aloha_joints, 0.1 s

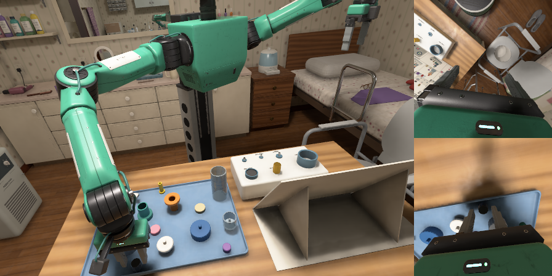R joints 90 71 -117 66 -79 66 23, 551 -687 41, -1 0 -100, -51 -86 1, 40. L joints 121 39 -102 92 -66 97 -129, 597 211 414, 0 0 -100, 0 100 0, 110. Torso joints 646. Base. Camera 927 -697 579, -69 49 -53, 62 78 -8
[2.105, 0.684, -1.779, 1.599, -1.160, 1.695, -2.244, 1.00, 1.576, 1.243, -2.043, 1.160, -1.377, 1.149, 0.406, 0.36, 0.646, 0.000, 0.000, 0.000]

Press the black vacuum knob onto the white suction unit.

[2.105, 0.685, -1.779, 1.600, -1.159, 1.695, -2.244, 1.00, 1.540, 1.230, -2.042, 1.142, -1.364, 1.117, 0.398, 0.36, 0.646, 0.000, 0.000, 0.000]
